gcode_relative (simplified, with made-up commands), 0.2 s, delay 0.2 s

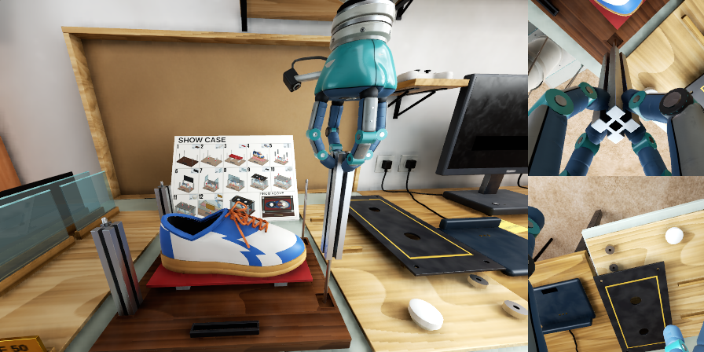R 363 -334 311, 1 0 -100, 69 73 1, 126, tips 0 -71 123, 96 0 108, 0 71 123, -96 0 109. L 415 -37 266, 0 0 -100, 97 24 0, 17, tips 0 14 122, 15 0 122, 0 -15 122, -15 0 122. Base. Head 12 17. Camera 168 19 315, 94 19 -30, 20 -98 0

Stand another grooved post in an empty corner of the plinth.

T2 G91 G1 X-0.8 Y-0.5 Z-29.3 A0.0 B0.0 C0.0 S1.7
